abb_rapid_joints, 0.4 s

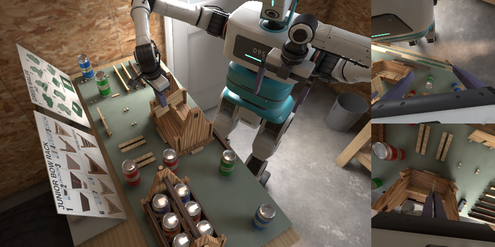R joints 122 50 -118 103 -62 86 60, 415 -247 191, -16 7 -99, -26 -96 -3, 5. L joints 138 41 -93 122 -45 94 -98, 272 137 334, 0 0 -100, 0 100 0, 128. Torso joints 388. Base. Camera 945 258 967, -50 -37 -78, -60 80 0
T_ROB_R: MoveAbsJ [121.6,50.1,-118.4,102.6,-62.1,86.3,60.5], vmax, fine, tool0;
T_ROB_R: g_MoveTo 4.8;
T_ROB_L: MoveAbsJ [137.6,41.2,-93.3,122.3,-44.7,94.5,-97.9], vmax, fine, tool0;
T_ROB_L: g_MoveTo 128.0;
Set_torso [388.5];
Set_base [0.0,0.0,0.0];

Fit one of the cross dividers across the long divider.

T_ROB_R: MoveAbsJ [119.5,53.6,-120.6,105.5,-60.9,85.2,67.4], vmax, fine, tool0;
T_ROB_R: g_MoveTo 0.0;
T_ROB_L: MoveAbsJ [137.5,41.2,-93.4,122.5,-44.8,94.4,-97.9], vmax, fine, tool0;
Set_torso [389.4];
